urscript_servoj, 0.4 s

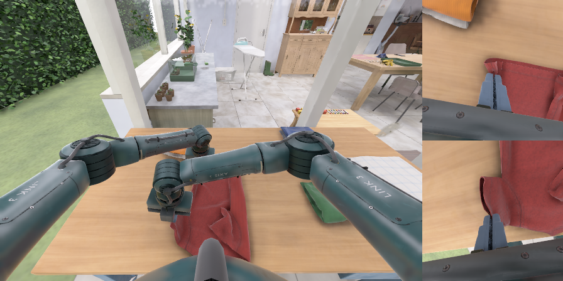R joints 78 -1 -100 94 -105 75 -79, 337 120 899, 2 12 -99, -5 -99 -12, 2. L joints 75 10 -95 62 68 -72 54, 576 49 860, 21 6 -98, -6 -100 -7, 2. Torso joints 446. Base. Head 0 39. Camera 115 0 1385, 78 0 -63, 0 -100 0
servoj([1.3638, -0.0250, -1.7433, 1.6420, -1.8271, 1.3052, -1.3812]) # right
rq_move(249) # right
servoj([1.3032, 0.1691, -1.6581, 1.0847, 1.1799, -1.2638, 0.9350]) # left
rq_move(250) # left
set_torso([0.446])
set_base([0.000, 0.000, 0.0000])
set_head([0.0009, 0.6828])

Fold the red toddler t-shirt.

servoj([1.3951, 0.1467, -1.7067, 1.8391, -1.8316, 1.2749, -1.3635]) # right
rq_move(252) # right
servoj([1.3246, 0.1223, -1.6748, 1.0786, 1.1494, -1.3057, 0.9782]) # left
rq_move(253) # left
set_base([0.000, 0.000, -0.0001])
set_head([0.0009, 0.6844])
